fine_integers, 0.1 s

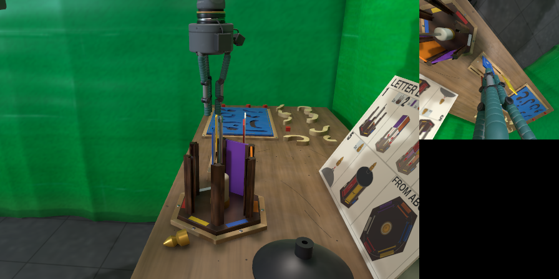R 563 -316 186, 3 0 -100, -1 100 0, 16. Base. Camera -200 -404 383, 93 11 -34, 12 -99 0
56342,-31576,18606,-128,31108,1,1562,0,0,0

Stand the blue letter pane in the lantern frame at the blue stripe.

56551,-31496,18107,-147,31107,1,3166,-22,-2,1
